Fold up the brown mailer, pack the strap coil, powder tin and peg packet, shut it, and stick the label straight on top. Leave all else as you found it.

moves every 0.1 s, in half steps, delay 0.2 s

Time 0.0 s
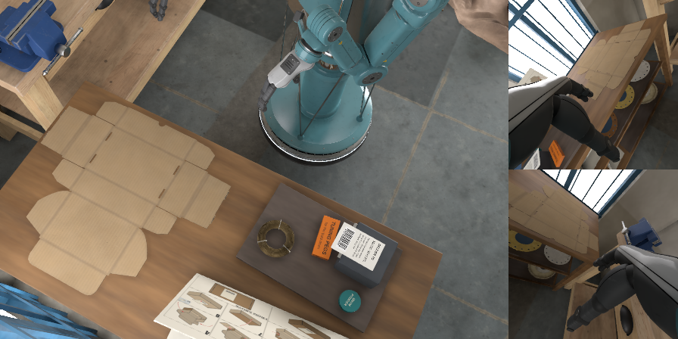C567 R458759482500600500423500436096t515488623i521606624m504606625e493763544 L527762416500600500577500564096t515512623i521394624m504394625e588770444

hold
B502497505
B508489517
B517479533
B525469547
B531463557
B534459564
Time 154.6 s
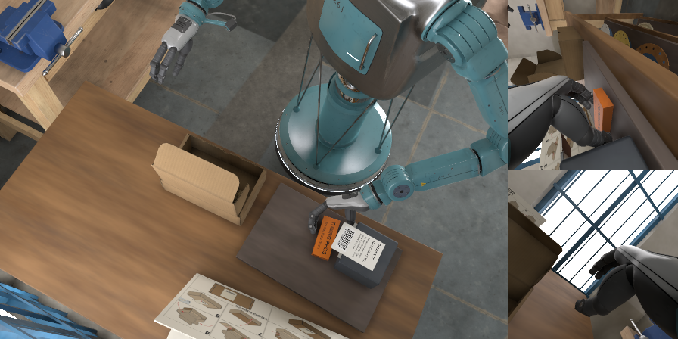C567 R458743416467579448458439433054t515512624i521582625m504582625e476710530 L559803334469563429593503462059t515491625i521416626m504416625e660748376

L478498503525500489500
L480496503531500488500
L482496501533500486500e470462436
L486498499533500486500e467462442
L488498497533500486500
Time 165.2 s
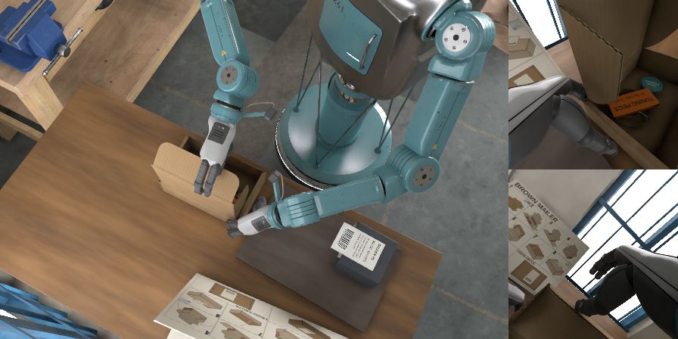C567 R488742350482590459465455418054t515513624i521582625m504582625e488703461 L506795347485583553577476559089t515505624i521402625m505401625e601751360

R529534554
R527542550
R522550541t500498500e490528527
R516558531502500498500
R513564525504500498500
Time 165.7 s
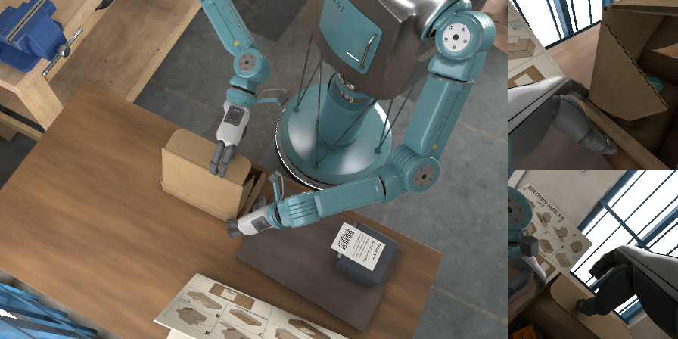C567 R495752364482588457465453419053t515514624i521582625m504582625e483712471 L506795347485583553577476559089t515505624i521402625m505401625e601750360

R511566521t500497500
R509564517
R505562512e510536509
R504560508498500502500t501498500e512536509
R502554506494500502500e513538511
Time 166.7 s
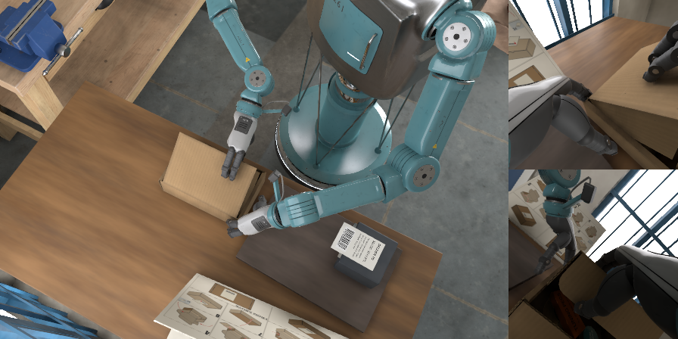C567 R499780371480586454466450420059t515508625i522582625m504582625e488732478 L506795347485583553577476559089t515505624i521402625m505401625e601750360

R500520502t501510499i499495500m500498500
R498510500
Rt500507499m500497500
hold
R496504498502500500500t500505500m500498500
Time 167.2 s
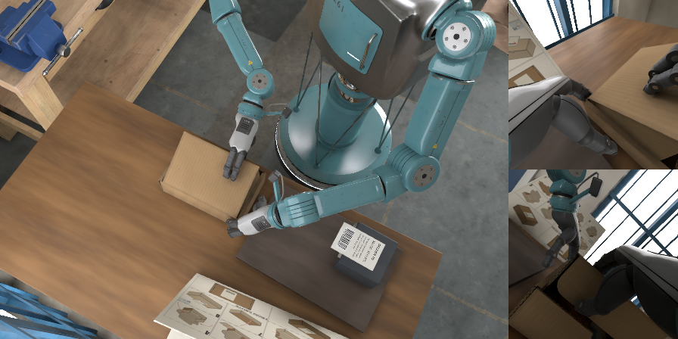C567 R500783372480585451467447422054t515512624i521581625m504581625e489736480 L506795347485583553577476559089t515505624i521402625m505401625e601750360

R496506496512500497500
R496508496525500491500t500504500i500497500m500499500
R496510498531500488500t500502500i500498500e488452465
R498512500535500486500t500501500i500499500
R500512502537500484500i501500500m500500501
R502512506537500484500i500501500
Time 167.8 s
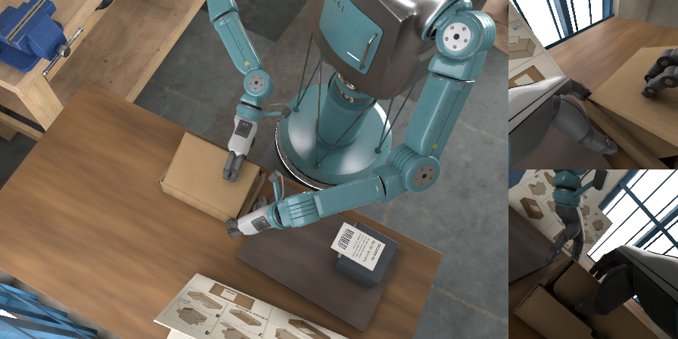C567 R500785373486593466464463414055t515511624i521580625m504581625e487727474 L506795347485583553577476559089t515505624i521401625m505401625e601750360

R503512510535500484500t500504500i500499500m500499500
R501510514533500486500t500504500m500497499
R493510520523500491500t500499500i500501500m500498499
R485510521512500495500t500499500
R481512523508500496500
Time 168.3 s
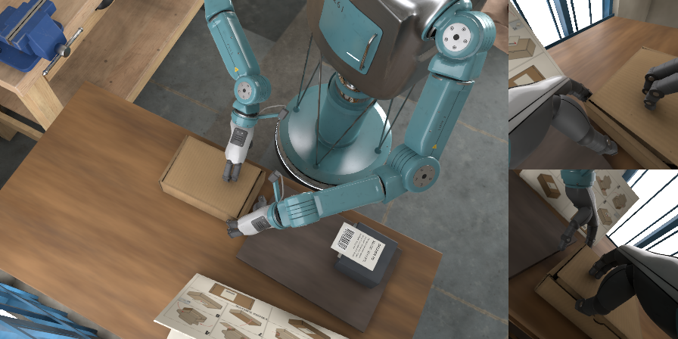C567 R501788377498600496462495408052t516514624i521579625m504582625e487719467 L506795347485583553577476559089t515505624i521402625m505401625e601750360

R481510519506500496500e492490508
R489506511504500498500e494492504
hold
R498506502502502500500m500500501
hold
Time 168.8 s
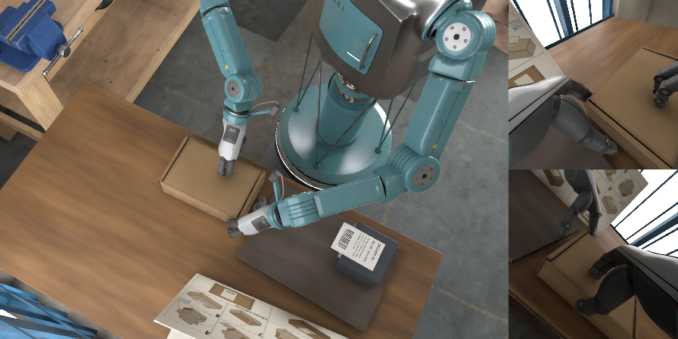C567 R497790381501600501462501408054t515513624i522582625m504581625e485717469 L506795347485583553577476559089t515505624i521402625m505401625e601751360

R498504502m499500501
R500488504
R500472508 L502500498
R499458510 L511494491
R495456516 L521490481
R484456529498502500500m501500499 L525486477
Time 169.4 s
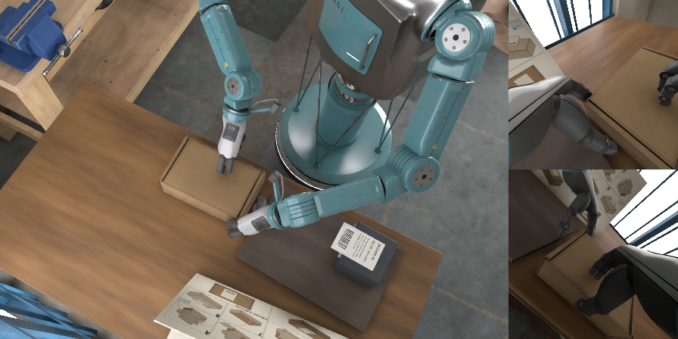C567 R497786383501600501461502408053t515513624i521581625m503581626e483714471 L507795347485583553577476559089t515505624i521402625m505401625e602750359

R473454543498504502500e471468544 L525486477
R462450560496506502500e466462564 L523484481498500502500
R454446571496508502500 L521482487496500504500
R449448579496510504500 L523470491488496505500
R449450581494510504500 L529454492481494509500
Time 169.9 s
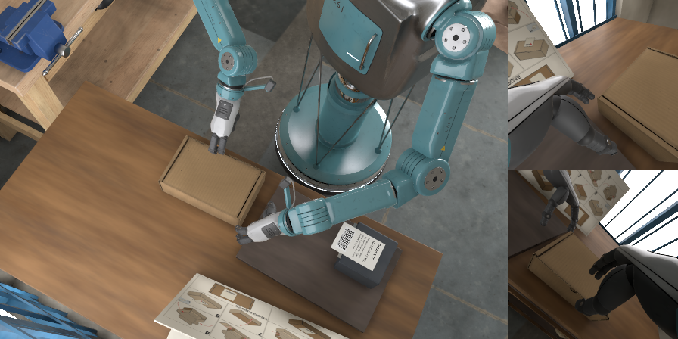C567 R490773394499600499458498409053t515513624i521581625m504581625e475706486 L513791341484584552578478559089t515505624i521402625m505401625e608749357

R449450579492512502500e482470597 L534440494475492513500
R447454581494514504500 L534430496473490514500
R445456581494514504500 L530428504473492514500
R445456583490516503500 L524432507475492513500
R445460585488520505500 L518446507479494509500
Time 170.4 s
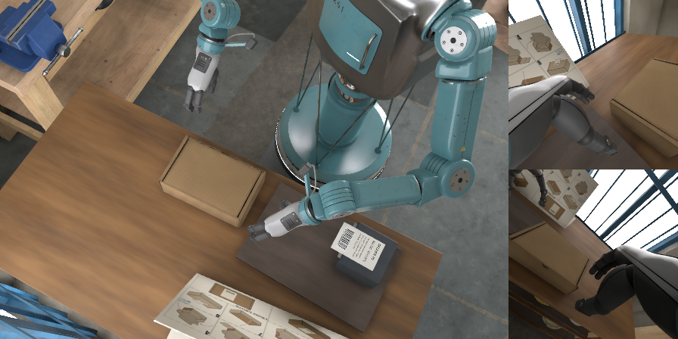C567 R476759415496600492448491415053t515513624i521581625m504581625e471699512 L521777339472590532574499567089t515505624i521402625m505401625e624748355

R445462583488522505500e522490597 L512464503488496507500
R445462583488524505500e529486594 L506482500494498504500
R445460583486524505500
R445460583486522505500
R445460581488522505500
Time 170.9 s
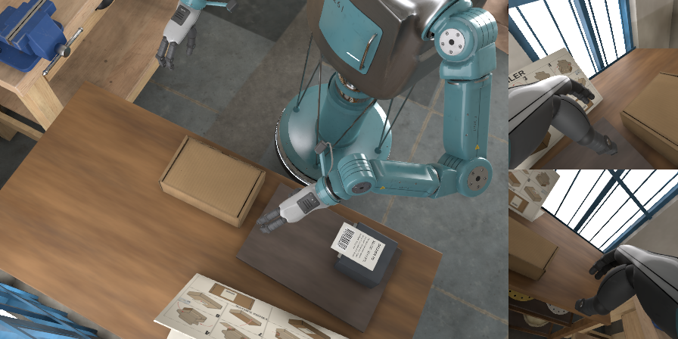C567 R461748438488598481433479429053t515513624i521581625m504581625e478697539 L524766340465592518571513569089t515505624i521402625m505401625e628747355

R450460575488520505500
R454462569490516505500
R465472556492514504500
R476482537494510504500
R489492517
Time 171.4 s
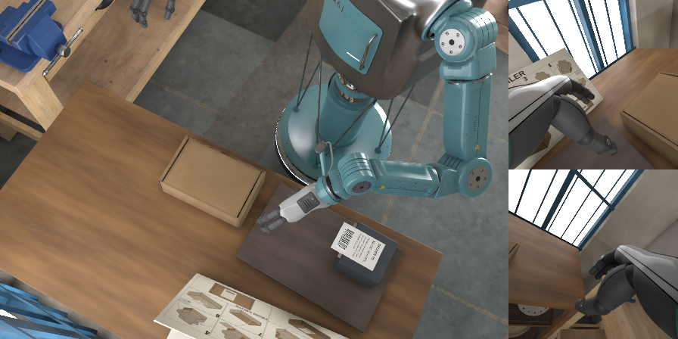C567 R447737458480594473423468445053t515513624i521581625m504581625e489696557 L524766340465592519571513569089t515505624i521402625m505401625e628747355

hold
hold
hold
B500499504
B501496514
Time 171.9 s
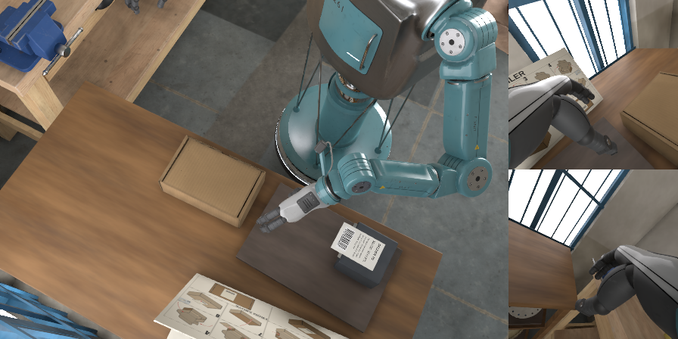C567 R445736461478593472422466448053t515513624i521581625m504581625e491696559 L524766340465592519571513569089t515505624i521402625m505401625e628747355

B502493529
B503490544
B504488555
R500500500500502500500 B505486563
B505485567
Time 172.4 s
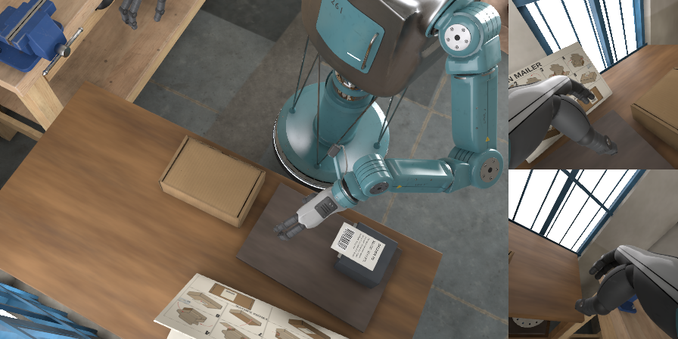C567 R444736444482593469429466438053t515513624i521581625m504581625e476696547 L538766334463592514561513578089t515505624i521402625m505401625e639747363

L500500500 B505484568
B505485565
B505487559
B504489550
B502492537
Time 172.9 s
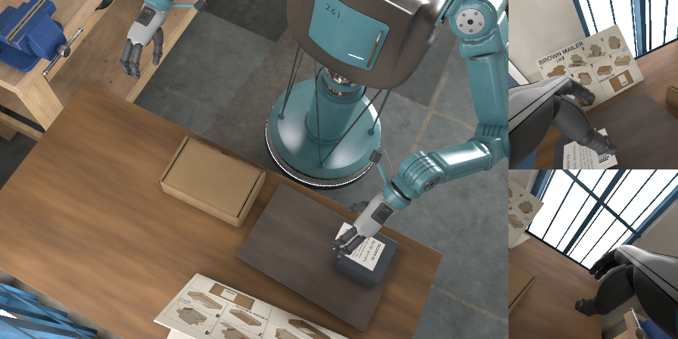C567 R448736411490593466447466423053t515513624i521581625m504581625e454696518 L567766328461592504540513591089t515505624i521402625m505401625e658747382

B501495523
hold
hold
hold
hold
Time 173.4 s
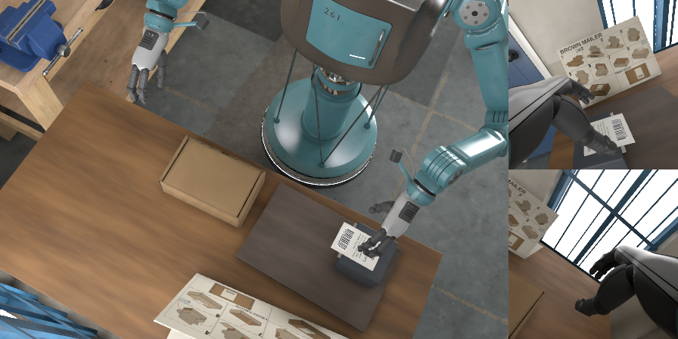C567 R451736401493593465453466419053t515513624i521581625m504581625e448696509 L576766328460592501533513594089t515505624i521402625m505401625e663747388

hold
L498500500498498500500m500501500
L492504502492492496500t500494500i500506500m500506500
L486508503486484491500t500488500i500512500m500512500
L482510503480478491500t500489500i500512500m500512500
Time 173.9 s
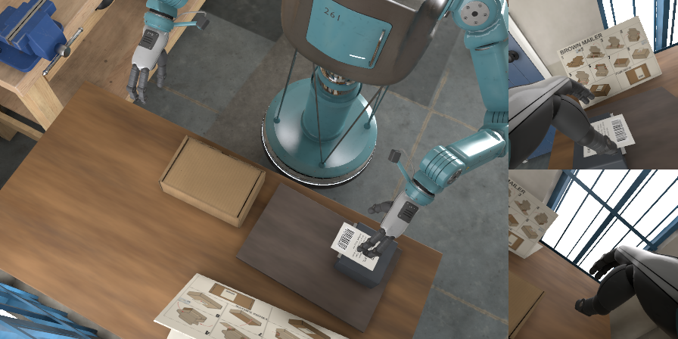C567 R451736401493593465453466419053t515513624i521581625m504581625e448696509 L576767328462592498531515594085t515503625i521403625m505403625e661748388

L478510505477474489500t500489500i500511500m499512500
L477510509475474489500t500489500i500512500m499512500
L479508511475474489500t500490500i500512500m500512500
L485508517475474487500t500490500i500505500m500506500
L487506521475472487500t500493500i500505500m500505500
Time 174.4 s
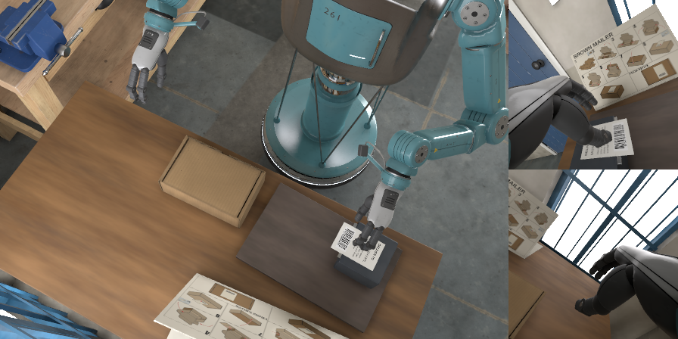C567 R451736401493593465453466419053t515513624i521581625m504581625e448696509 L571769328474592471511532594047t515485625i521424626m504423625e650757393

L491502525475472489500t500497500m500503500
L492500530477474489500t500500499i500501500m500501500
L494498530477474487500t500495499i500504499m500502500
L492498530475474487500t500498500i500501500m500501500
L492496530475474489500t500498500i500502500e457512518
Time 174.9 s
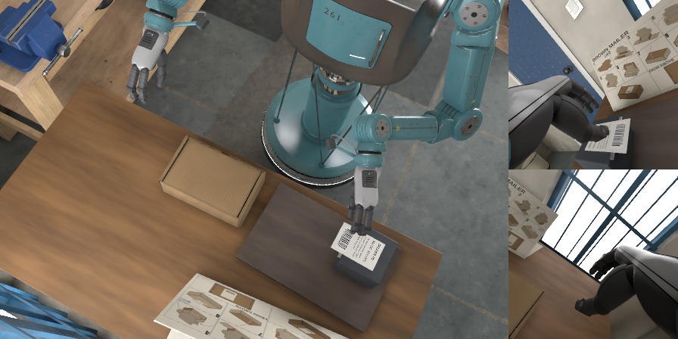C567 R451736401493593465453466419053t515513624i521581625m504581625e448696509 L569769335495585448494552585035t515478624i521429625m504428625e637764401

L494496530477474489500t500501500i500499500e457508514
L494496526479476489500
L495498520482482491500
L497500512490490495500
hold
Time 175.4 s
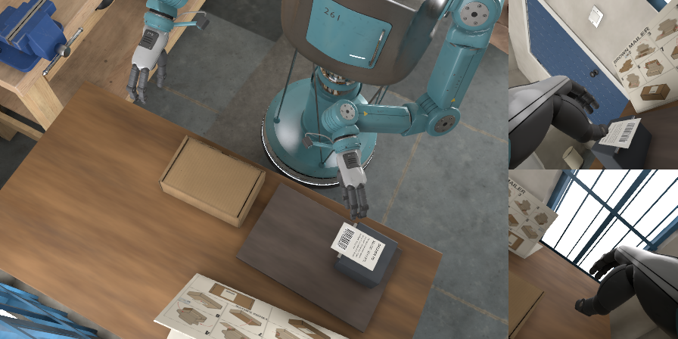C567 R451736401493593465453466419053t515513624i521581625m504581625e448696509 L568768341516572432483570570034t515477624i521429625m504429625e626767405

hold
L500500498500500500500
L500502500498500500500
L496520502492500498500
L492542504486500495500
L488562507480502495500
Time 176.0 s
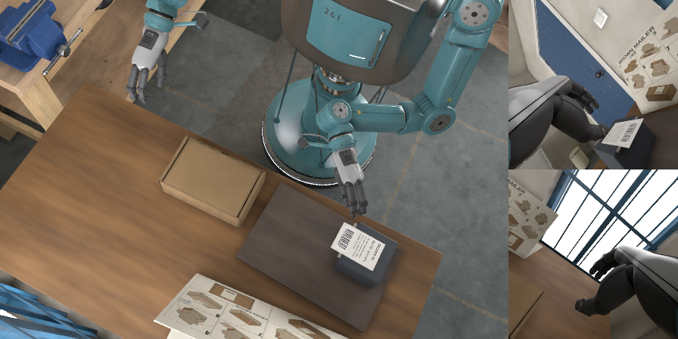C567 R451736401493593465453466419053t515513624i521581625m504581625e448696509 L568770342518569430483572567034t515478624i521429625m504429625e626767406

L483572509476502495500
L484570507480502495500
L486558503484502497500
L494536494
L503516484498500500500
